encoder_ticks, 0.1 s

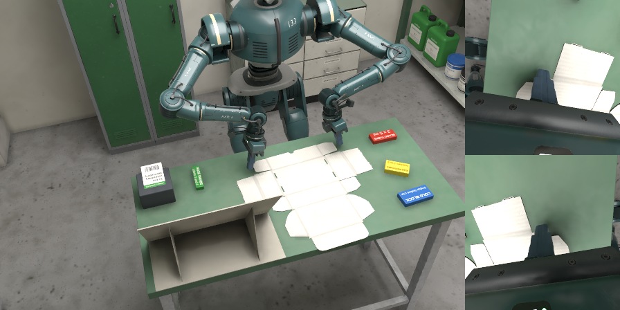R joints 71 44 -99 118 55 -88 -11, 390 -194 849, 18 -22 -96, -98 -3 -17, 0. L joints 71 39 -99 118 57 -91 -4, 376 172 850, 15 23 -96, 99 4 16, 0. Torso joints 425. Base. Camera 1575 -506 2122, -70 15 -70, 26 96 -6
2857,2546,924,3392,2668,1044,1920,0,2860,2497,918,3392,2693,1014,2006,0,425,0,0,2048

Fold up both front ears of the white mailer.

2843,2538,915,3380,2654,1051,1923,0,2845,2491,906,3386,2672,1019,2015,0,425,0,0,2048
